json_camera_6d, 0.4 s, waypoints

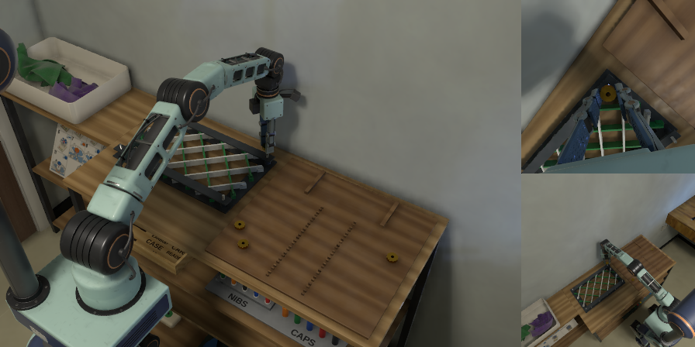R 19 -93 1674, 0 74 67, 37 62 -69, 29. Base. Camera 1147, 0 -74 -67
{"arm": {"position": [0.019, -0.093, 1.674], "rotation": [0.928, -0.246, 0.279, 0.372, 0.620, -0.691], "gripper": 0.029}, "base": [0.000, 0.000, 0.000]}

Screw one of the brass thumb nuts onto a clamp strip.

{"arm": {"position": [0.020, -0.090, 1.677], "rotation": [0.929, -0.247, 0.275, 0.370, 0.624, -0.689], "gripper": 0.000}, "base": [0.000, 0.000, 0.000]}
